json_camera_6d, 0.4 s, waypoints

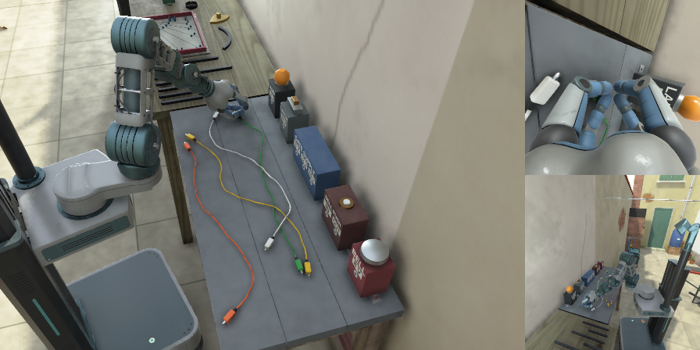R -76 -235 1577, 60 25 76, 79 -10 -60, 12, tips 0 -15 157, 16 0 157, 0 16 157, -14 0 157. Camera 990, 0 -70 -71
{"arm": {"position": [-0.076, -0.235, 1.577], "rotation": [0.076, -0.964, 0.255, 0.794, -0.096, -0.601], "gripper": 0.012, "thumb": [0.000, -0.015, 0.157], "index": [0.016, 0.000, 0.157], "middle": [0.000, 0.016, 0.157], "ring": [-0.014, 0.000, 0.157]}}

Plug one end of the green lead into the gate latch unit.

{"arm": {"position": [-0.087, -0.248, 1.557], "rotation": [0.078, -0.962, 0.262, 0.796, -0.098, -0.598], "gripper": 0.044, "thumb": [0.000, -0.037, 0.158], "index": [0.027, 0.000, 0.157], "middle": [0.000, 0.027, 0.157], "ring": [-0.036, 0.000, 0.158]}}
